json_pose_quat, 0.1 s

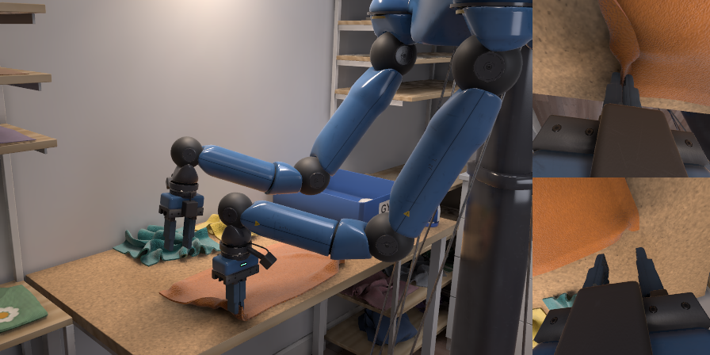R 621 -140 118, 12 7 -99, 86 50 14, 40. L 497 19 27, 0 0 -100, -82 -57 0, 5. Base. Camera 607 1116 615, -15 -95 -26, -99 15 1
{"right": {"position": [0.621, -0.140, 0.118], "rotation": [0.035, 0.498, 0.865, 0.059], "gripper": 0.040}, "left": {"position": [0.497, 0.019, 0.027], "rotation": [0.000, -0.886, 0.463, 0.000], "gripper": 0.005}, "base": [0.000, 0.000, 0.000]}

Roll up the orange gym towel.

{"left": {"position": [0.497, 0.013, 0.027], "rotation": [0.000, -0.882, 0.471, 0.000], "gripper": 0.000}, "base": [0.000, -0.005, 0.020]}
